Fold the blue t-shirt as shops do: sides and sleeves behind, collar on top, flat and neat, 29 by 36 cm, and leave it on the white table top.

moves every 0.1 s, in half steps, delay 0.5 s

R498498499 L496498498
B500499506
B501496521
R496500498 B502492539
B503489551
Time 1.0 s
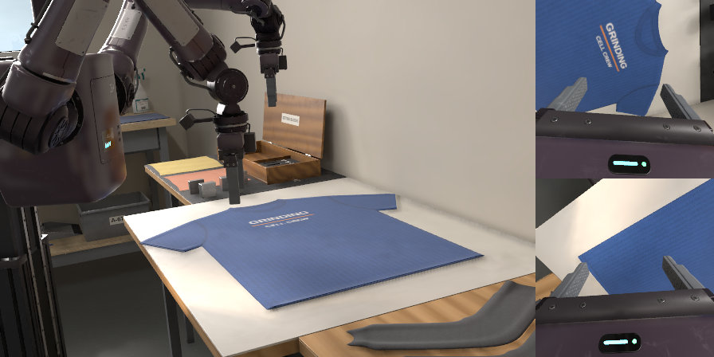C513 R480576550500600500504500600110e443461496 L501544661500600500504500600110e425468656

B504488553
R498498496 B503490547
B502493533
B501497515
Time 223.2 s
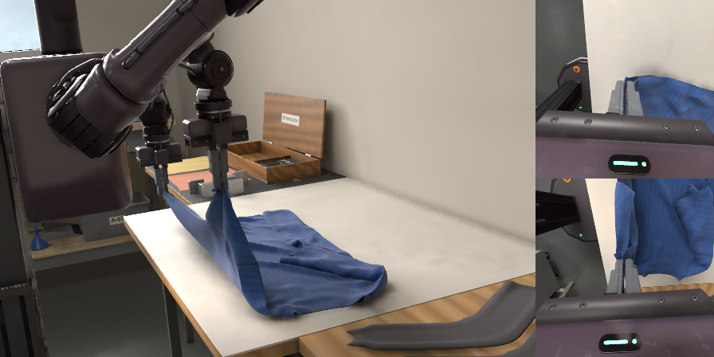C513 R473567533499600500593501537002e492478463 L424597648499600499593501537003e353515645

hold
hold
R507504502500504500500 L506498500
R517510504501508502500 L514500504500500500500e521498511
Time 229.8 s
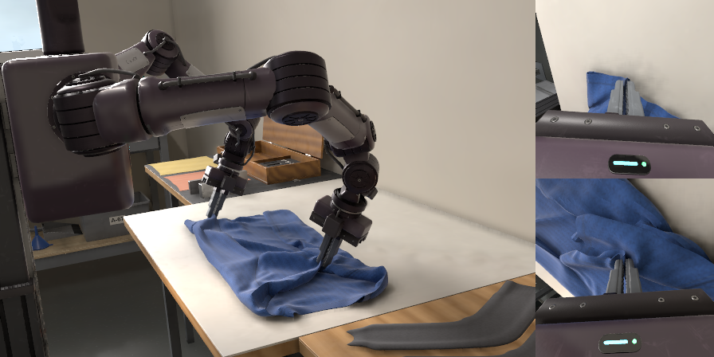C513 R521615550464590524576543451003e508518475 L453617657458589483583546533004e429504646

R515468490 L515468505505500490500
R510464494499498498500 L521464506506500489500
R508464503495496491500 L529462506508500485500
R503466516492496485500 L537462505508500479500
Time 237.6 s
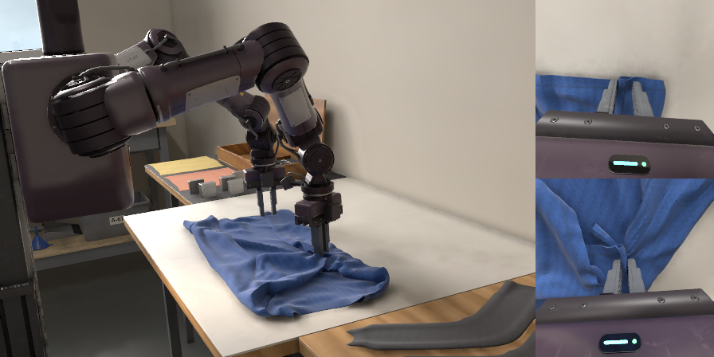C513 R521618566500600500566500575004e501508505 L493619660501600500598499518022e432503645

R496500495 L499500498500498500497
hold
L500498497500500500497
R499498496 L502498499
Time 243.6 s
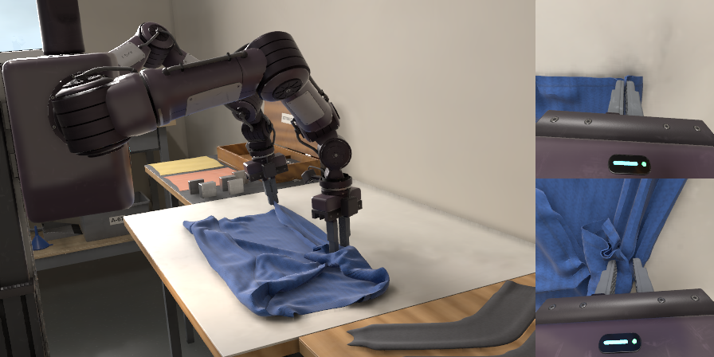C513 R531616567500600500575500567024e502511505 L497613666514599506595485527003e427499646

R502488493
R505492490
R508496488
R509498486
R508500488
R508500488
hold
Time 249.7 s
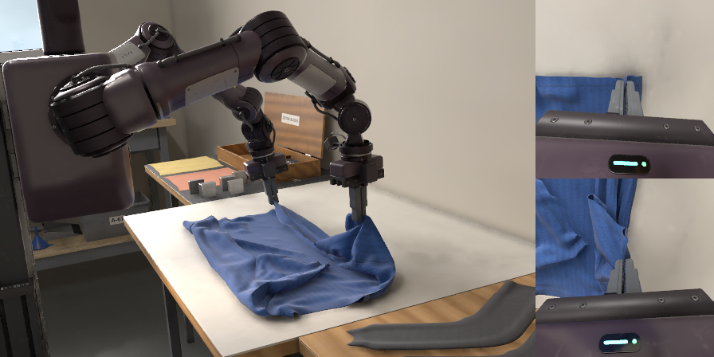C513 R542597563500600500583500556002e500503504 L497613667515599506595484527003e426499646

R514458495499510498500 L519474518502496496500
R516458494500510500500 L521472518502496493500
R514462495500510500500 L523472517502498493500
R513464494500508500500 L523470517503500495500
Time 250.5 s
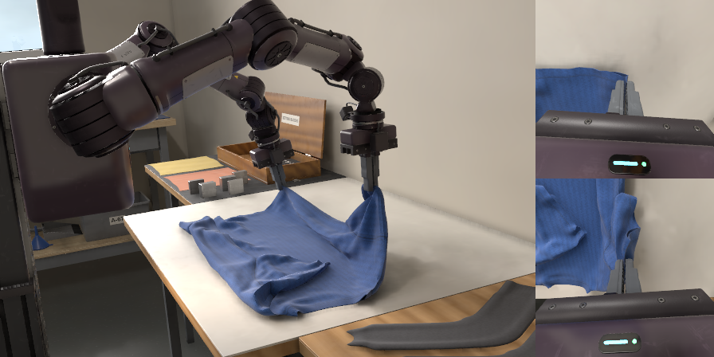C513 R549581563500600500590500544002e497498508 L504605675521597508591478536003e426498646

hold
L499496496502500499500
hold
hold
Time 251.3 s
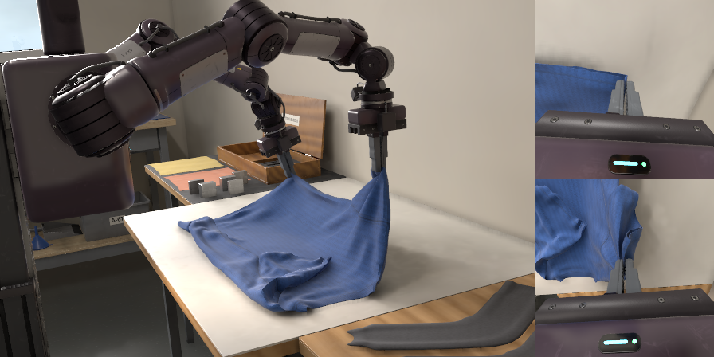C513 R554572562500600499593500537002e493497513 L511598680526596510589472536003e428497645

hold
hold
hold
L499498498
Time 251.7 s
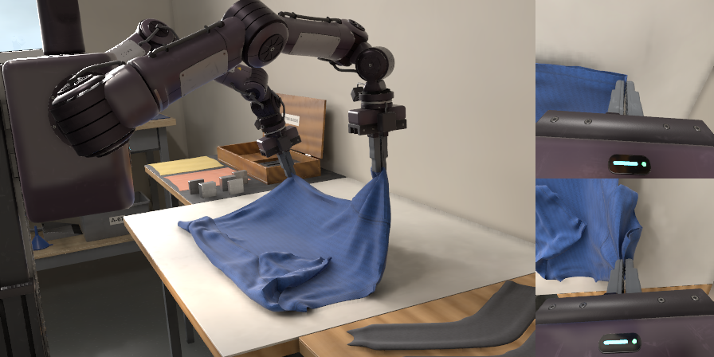C513 R553572562500600499593500537002e493497513 L511598680526596510589472536003e428497645

hold
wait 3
R484502488502498499500 L486498493
R473504484502494499500 L475498487
R470504481503490500500 L470496484
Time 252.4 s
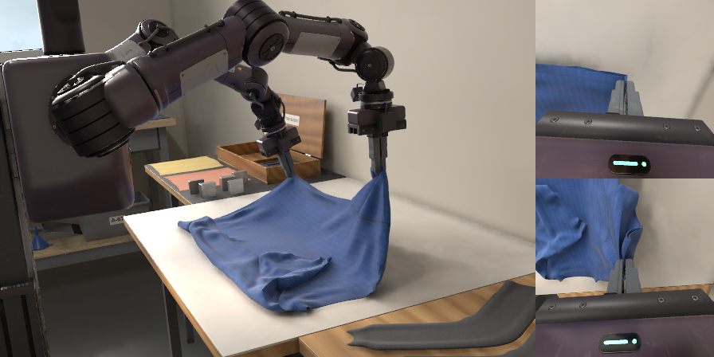C513 R553572562500600499593500537002e494497513 L511598680526596510589472536003e428497645

R467506481503490500500 L468496485500500497500
R466508482504490499500 L468498488
R466508485504488499500 L470500487
R466510482504486499500 L473500487
R466514482504486499500 L474500488502500499500
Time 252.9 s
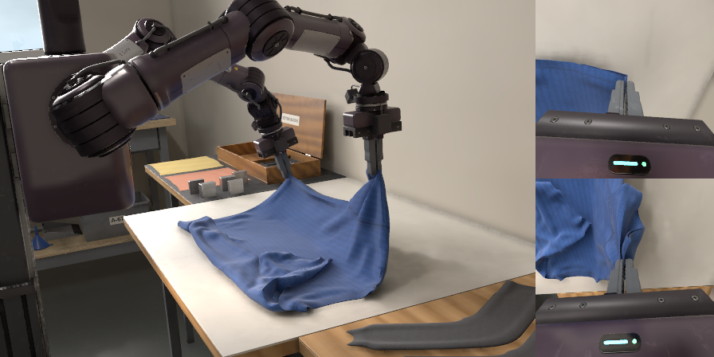C513 R550573561500600500591500541002e496494507 L508598678526596510589472536003e425496646

R466518482504486499500 L475502487
R466522482506484498500 L477506489502500496500
R466526482507482496500 L478510490
R464528484507482496500 L478512490500500497500
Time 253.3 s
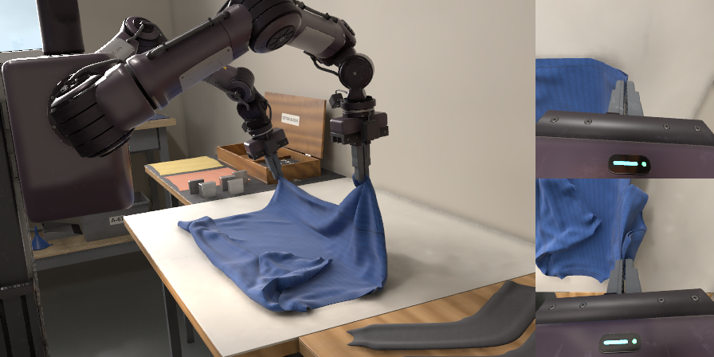C513 R543575557501600503587497549002e498491495 L501598676527596510589471536003e418495648

R464530484506482498500 L479514489502500499500
R466532482507480499500 L479514489503500497500
R466534482509480498500 L481514490502500496500
R463532482507482496500e502508469 L481514490502500496500
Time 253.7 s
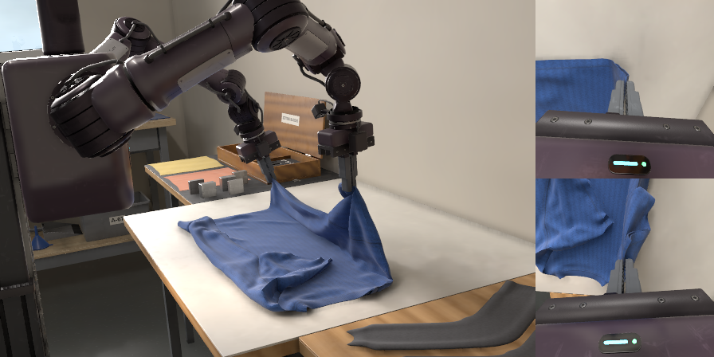C513 R537579554502600506582495557002e500491485 L497599674529595511588469535003e412495650

R464530484509480495500 L481514490502500496500
R466530485509480495500 L481514490502500496500
R466530482509480495500 L482514492502500496500
R467530484508482493500 L483514493502500496500
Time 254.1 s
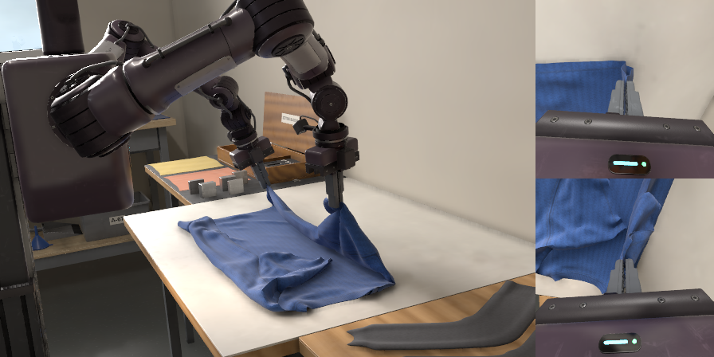C513 R528587551503599513571489569002e502493476 L492603672531594512588467535003e408496651

R467530484508482493500 L482514492503500495500
R468528485509482495500 L482514492503500495500
R471528485509482495500 L485514492502500496500
R471528485508484493500 L488512492502500493500
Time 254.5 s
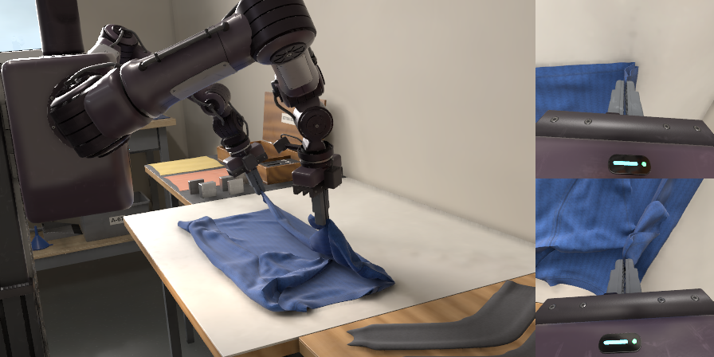C513 R521594548504598519560482578002e502495468 L488607670534593513587464535003e403498653

R474526486508486493500 L486512493502500493500
R475524487508486493500 L486510493503500495500
R477522489506488495500 L486510493503500495500
R478522490507490496500 L488510492503500495500
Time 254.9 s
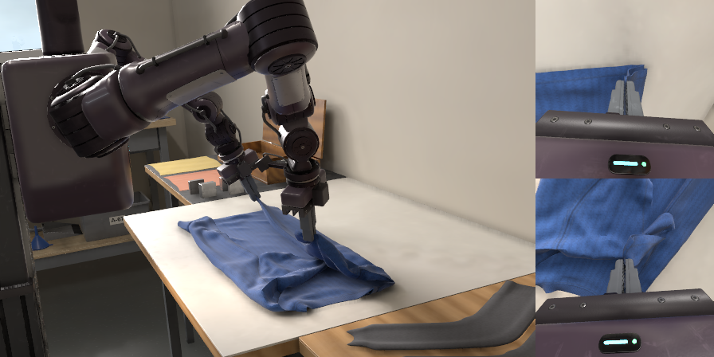C513 R514600545506596526548474584002e502499461 L485610669537592515585460534003e399501654

R481520490507490496500 L490508495503500495500
R484518490506490495500 L490506495502500496500
R489510494 L493502495
hold
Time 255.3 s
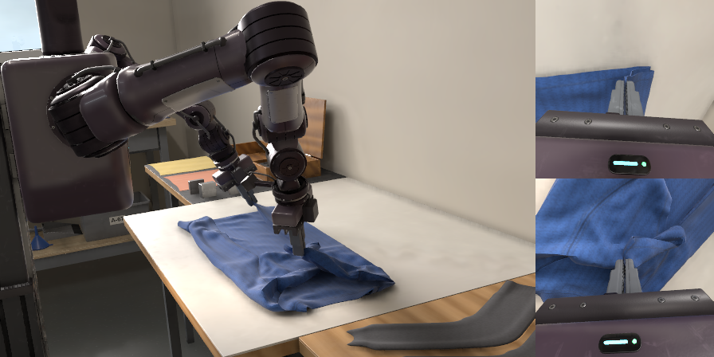C513 R508607543507595532537468587002e502502456 L482613668541590516583456533003e394504655

hold
hold
hold
hold
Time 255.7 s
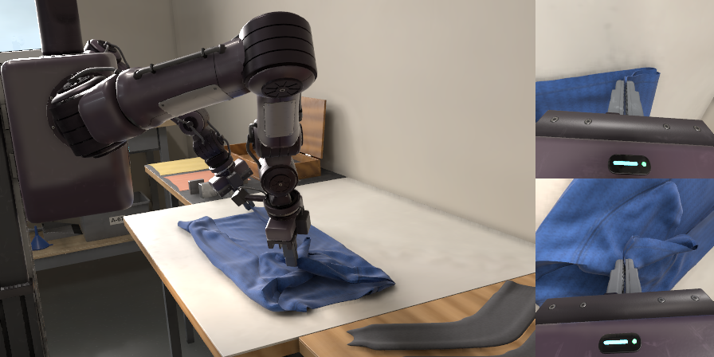C513 R505611541508593536529463588002e502506453 L481616667544588518582452532003e391507656

R500498500 L496498498
R503496500
L497496500
hold
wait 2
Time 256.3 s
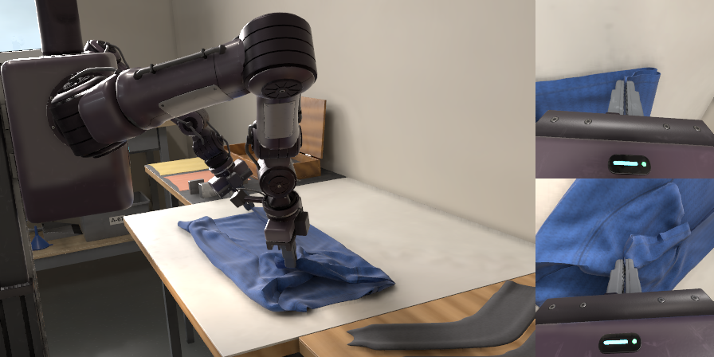C513 R504611541508593536529463588002e502506453 L481616667544588518582452533003e390507656

hold
R499504498 L496500498500500497500
R499508498 L495502497502500496500
R497508497502500499500 L493504495503500495500
R497508497 L493504495503500495500
R499510498504498499500 L493504495502500496500
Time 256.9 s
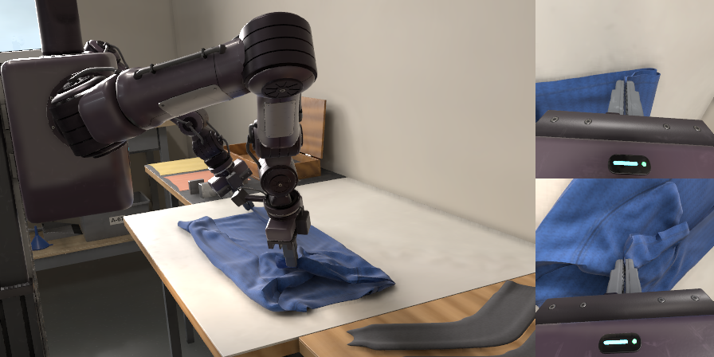C513 R505611541508593536529463588002e502506453 L480616667544588518582452533003e390507656

R500508497 L495502497502500496500
R500504497
L497498497
hold
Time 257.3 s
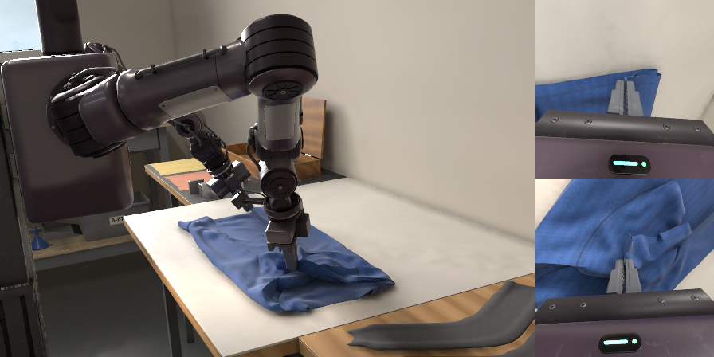C513 R505612541508593536529463588002e502507453 L480617667546587518580450532003e388509656

hold
hold
hold
R497496497500500500525 L497496500500500500525
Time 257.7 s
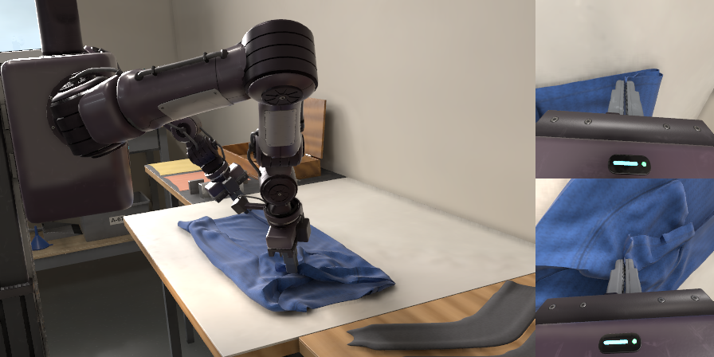C513 R505614541508592538528461588002e502508452 L479618667549585519579448532003e386511656

L497494500
R499496498 L496494498
R499496498 L497494497
R500494497 L497494497
R499494496 L495492497
R496486493 L489486496498500501500
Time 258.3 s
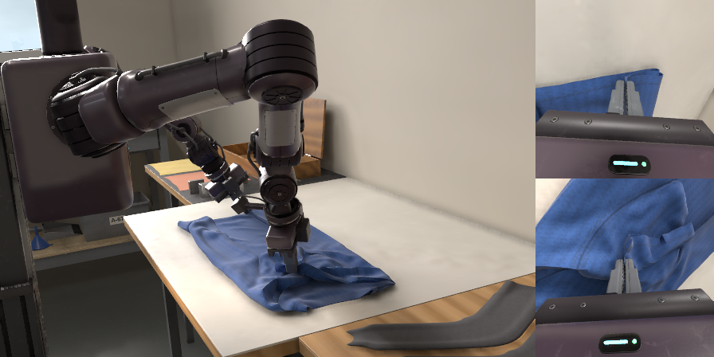C513 R505614541508592538529461588002e502508452 L479618667549585519579448532003e386511656

R495476488e492482491 L482476495498500504500
R495468483 L476468491498500507500
R497464481500502500500 L476464491498500507500
R503460482495508504500 L478462493497500508500
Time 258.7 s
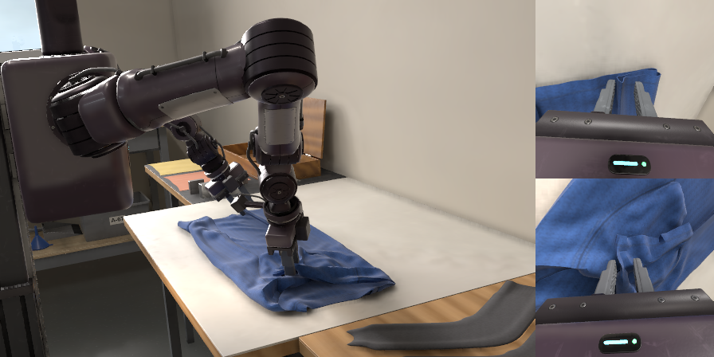C513 R505613541508592538529461588027e502508452 L479617667549585519579448532028e385510656

R511458482491516505500 L476464494495500512500
R517456483488520508500 L478466496495500515500
R521454482488520511500 L479466497493500517500
R526454485488522511500 L482464497493500517500
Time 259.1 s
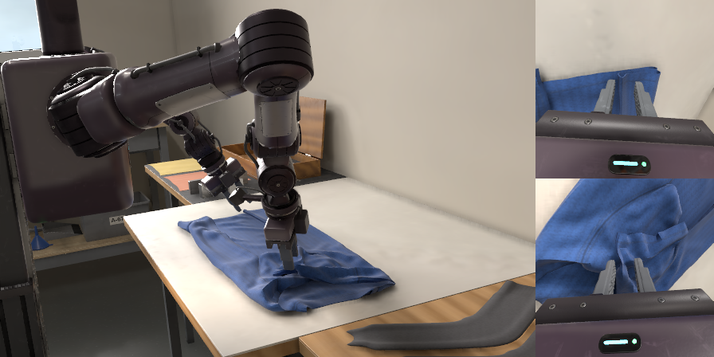C513 R504609540508592538528461588027e500504449 L477614666547586518580450532028e381509655

R531460484487524509500 L480466496493500517500
R531468484487524509500 L479468497493500517500
R528476483489524509500 L480470499495500515500
R529484485491524508500 L480474499495500512500
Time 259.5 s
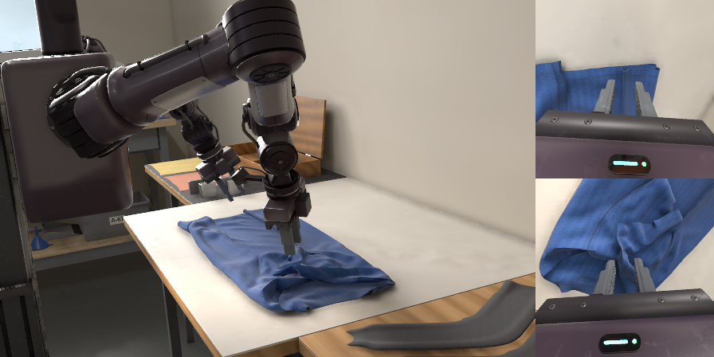C513 R506599536508594532539467586027e498499447 L472605665538591515585459534028e381502653

R529490485491526505500 L482476497497500508500
R528494486493528504500 L483476499498500507500e508478491
R528494486494528505500 L483476499498500507500
R529494485494526505500e505494517 L485478498498500507500
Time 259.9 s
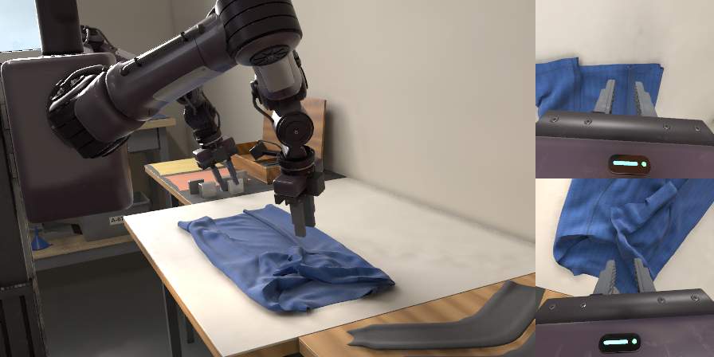C513 R512591533506597523554477581027e497494449 L468599665528595511589470535028e383496652

R528496489495524504500e504494520 L485482498497500508500
R526496490494524502500 L484484500497500505500
R525498489494522502500 L487486501497500505500
R523496490495520504500 L489486499497500505500
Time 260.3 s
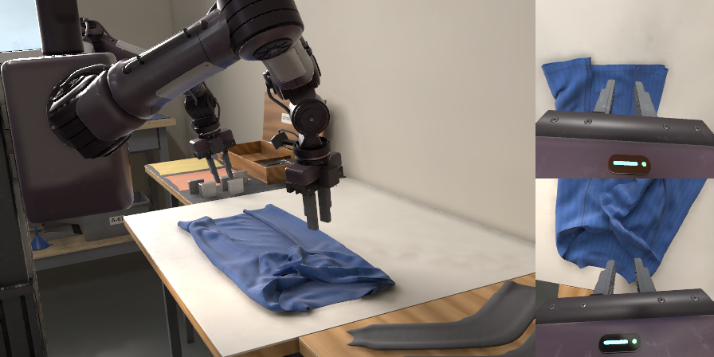C513 R519588530504599514572487568027e497493452 L464593665519598508591479536028e384492650

R522498491495520504500 L487490498500500506500
R520498493496518501500 L490490498500500506500
R517498493496514501500 L490492498
R509498495498508501500
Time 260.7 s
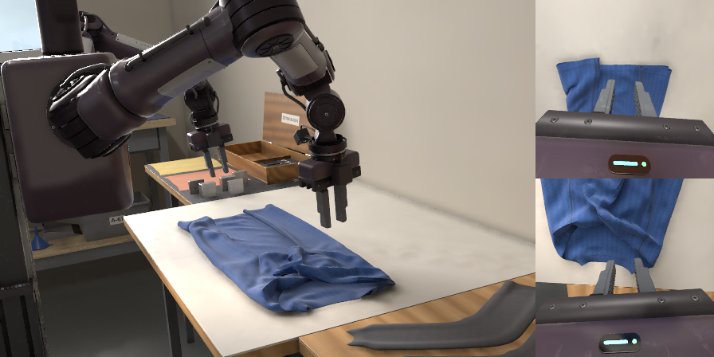C513 R526587528503600509584493553027e498492456 L461589665514599505592485537028e384489648

hold
R497500497
hold
hold
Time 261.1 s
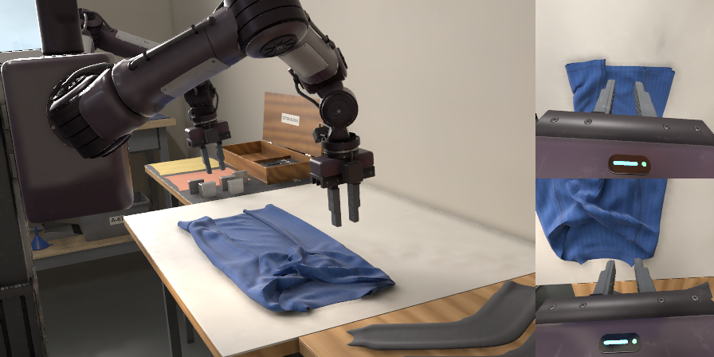C513 R531587526502600505591496540027e499492459 L459587666510599504592489537028e385487647

hold
L499498498
hold
hold
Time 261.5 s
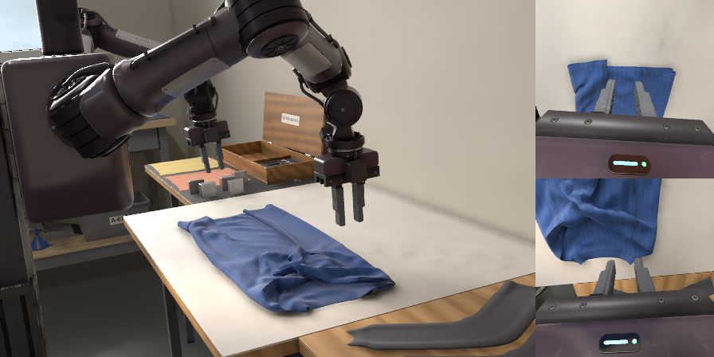C513 R532587526501600504593497537027e499493460 L458587666510599504592490537028e384487647

R500500500500508500507
R501500504500518500500
R502502506500520500500
R504502507500522500500
R504502507500524500500
R502502509500524500500
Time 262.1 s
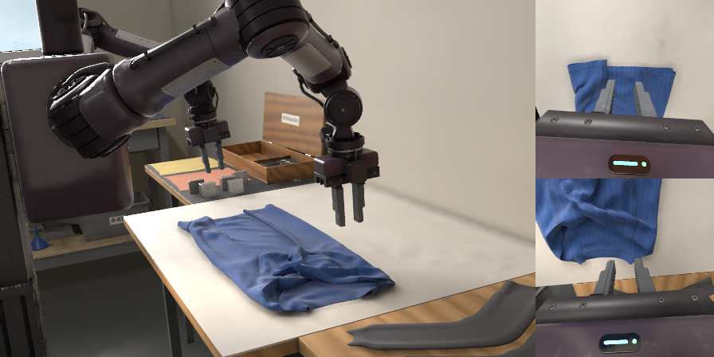C513 R532587526501600504593497536027e499493460 L458587666510599504592490537028e384487647

R502502509501526502500
R502502509500528500500
R502504509498530501500
R504504510498530501500
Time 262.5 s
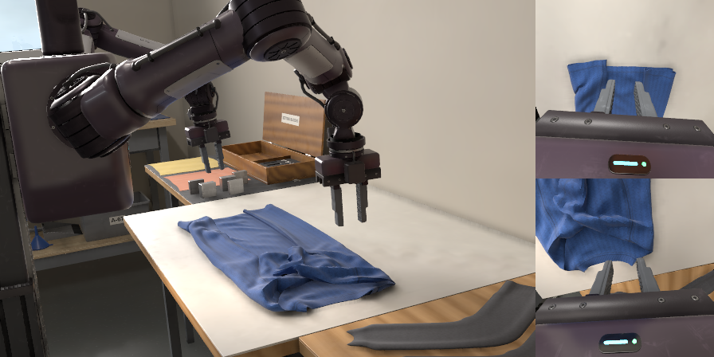C513 R533588528502600504598498521034e500494461 L459587666510599504592490537028e384487647

R505502512500532500500
R505502512500532500500
R504504510500532500500
R502504511500532500500
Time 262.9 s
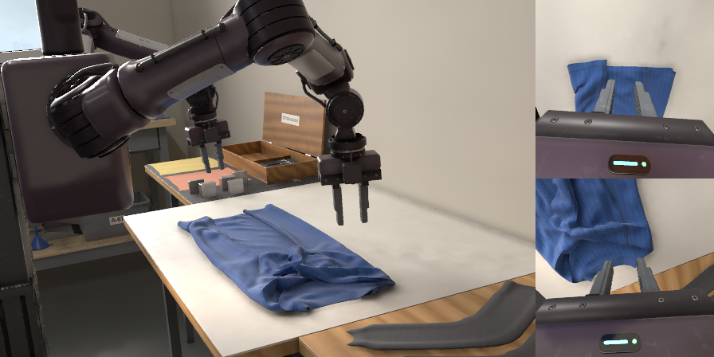C513 R534588530502600503600498503034e502495464 L458587666510599504592490537028e384487647

R503504513501534502500
R505504512501534502500
R505502512500534500500
R502504511500534500500e503502524
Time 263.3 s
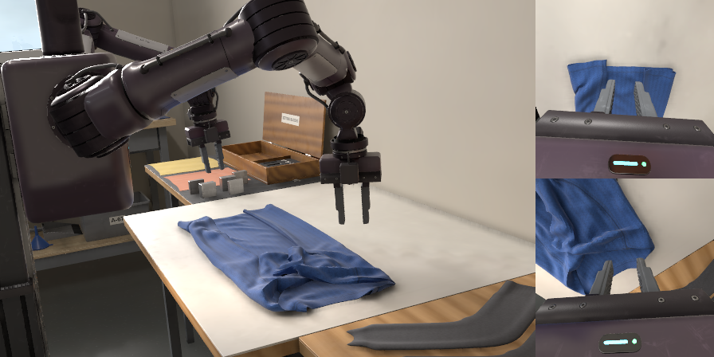C513 R535589533501600502597499476034e503497467 L458587666510599504592490537028e384487647

R502504511500532500500e503504524
R504502510500532500500
R504502510498532501500
R504502510498530501500e501502526
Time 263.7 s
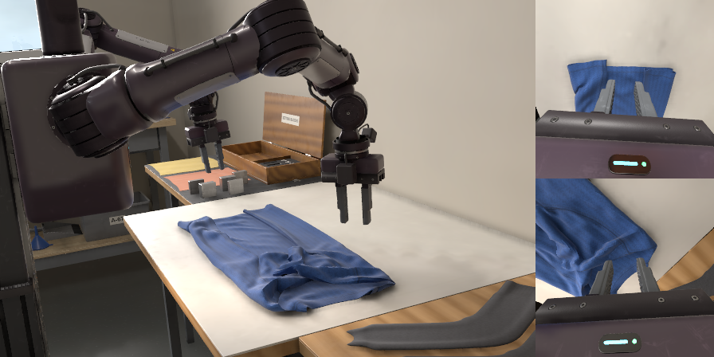C513 R537590536501600502589500454034e504500470 L458587666510599504592490537028e384487647

R504504510500530500500e498494525
R504502510500528500500
R502502509500526500500
R502502509501526502500
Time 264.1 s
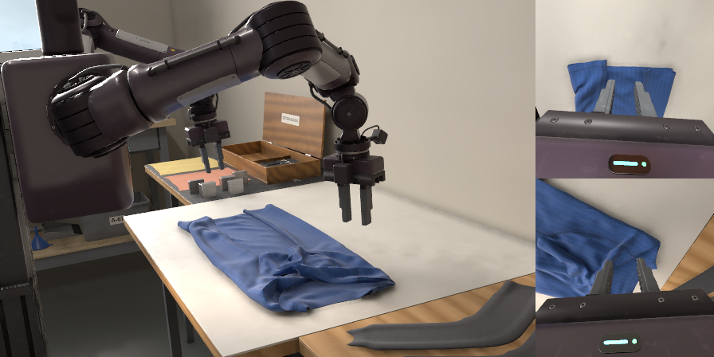C513 R538591539501600501572500431034e505501474 L458587666510599504592490537028e384487647

R504502507501524502500
R501502507500522500500
R500502506500520500500
R501502504500516500500
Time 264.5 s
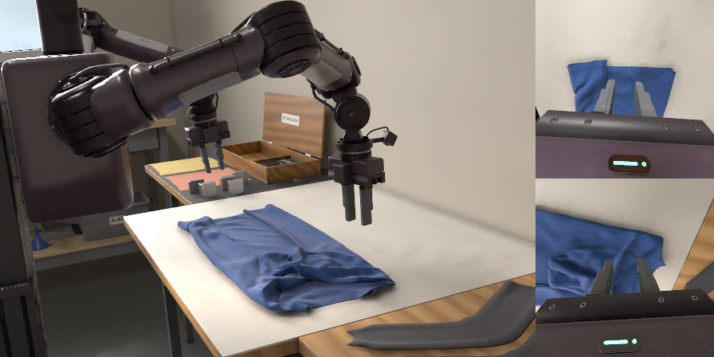C513 R539592542501600500555500417034e505501479 L458587666510599504592490537028e384486647

R501500502500510500500
hold
hold
hold
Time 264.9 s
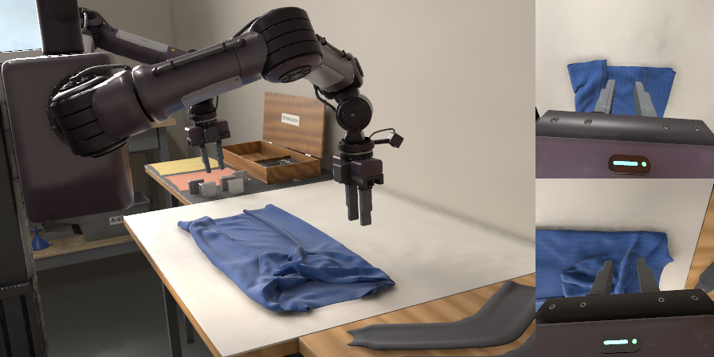C513 R540593545500600500539500408034e505503481 L459587666510599504592490537028e384486647

hold
L496500498499500498500
L494502500496498498500
L493504498495494497500
L490506498495492494500
L490508495493492492500e480530510
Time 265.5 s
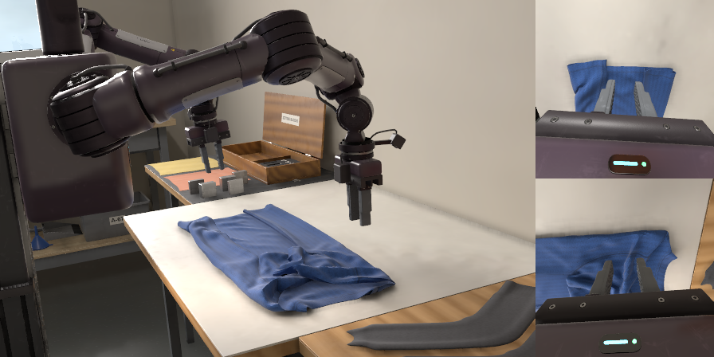C513 R540593545500600500533500406034e505504482 L459587666510599504592490537028e384486647

L491512492491492492500e479538513
L494518490488492492500e479540513
L497520484486492491500e479546513
L503524476484492490500e481556514
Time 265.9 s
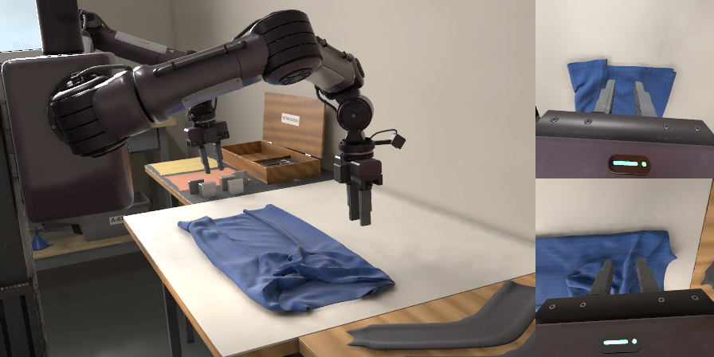C513 R540593545500600500533500406034e505504482 L458588666511599501591489539028e383488648

L508528466484494490500e483564515
L516530457481496490500e489570515
L526530445478498487500e493578514
L534530433478502487500e501586513
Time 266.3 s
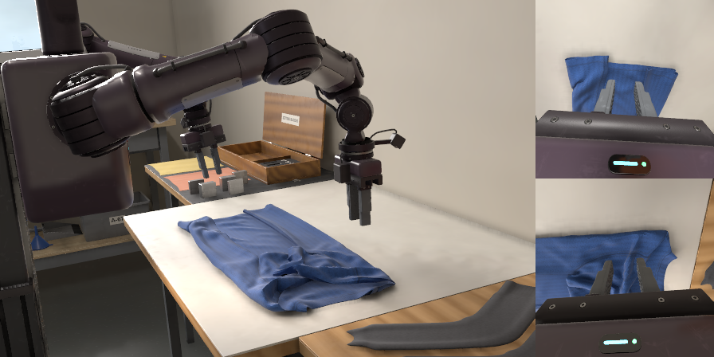C513 R540593545500600500533500406034e505504482 L457591665517598495588487546028e377495650

L546526419478506487500
L556522406477510489500e529590512
L563516396477514489500e543594507
L573504386480520486500e561586505
